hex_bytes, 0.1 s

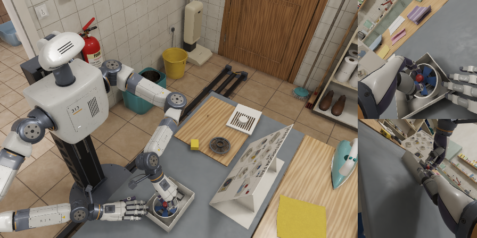R -202 1163 498, 42 91 6, 89 -42 15, 30, tips 55 104 74, 27 143 97, 4 154 101, -18 145 98, -40 123 85. L -41 1088 516, -1 100 -1, -76 0 65, 30, tips 15 -24 124, 24 -69 126, 7 -69 125, -10 -40 66, -22 -40 59. Base. Camera 1156, 1 74 68, 100 -2 0

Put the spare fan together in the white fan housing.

800800800800800800D948008008008008008007FF80F7FA8008008008008008007FF7FA80180880257CAF1800800800800800800800800800800800800800800800800800800
